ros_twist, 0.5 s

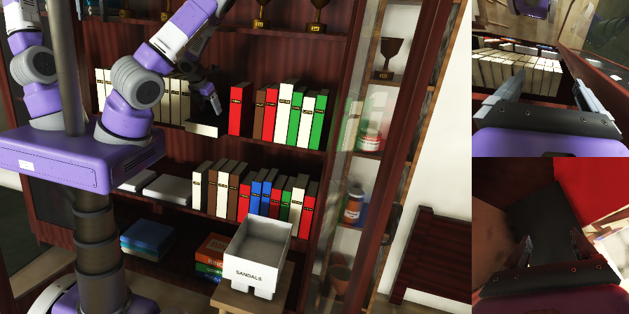R 459 -206 1042, 50 -17 -85, -33 -94 0, 76. L 390 265 1344, 0 0 -100, 0 100 0, 94. Camera -719 -700 1387, 88 28 -40, 33 -94 6

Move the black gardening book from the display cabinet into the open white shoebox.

right_twist: {linear: {x: 0.000, y: 0.000, z: 0.001}, angular: {x: 0.00, y: 0.00, z: 0.00}}
right_gripper: {position: 0.076}
left_twist: {linear: {x: 0.000, y: 0.000, z: 0.020}, angular: {x: 0.00, y: 0.00, z: 0.00}}
left_gripper: {position: 0.094}
